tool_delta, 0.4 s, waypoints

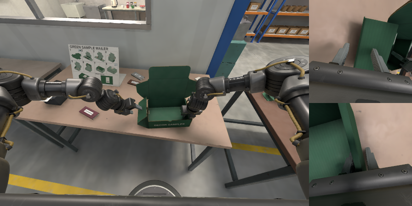R 207 587 423, 0 95 30, 100 -1 5, 26. L -112 522 413, 45 81 37, 86 -50 5, 56. Base. Head 1 48. Camera 609, 0 74 67, 100 0 0

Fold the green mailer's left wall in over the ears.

R499501514500505500500 L499517508500500500501 B500500500
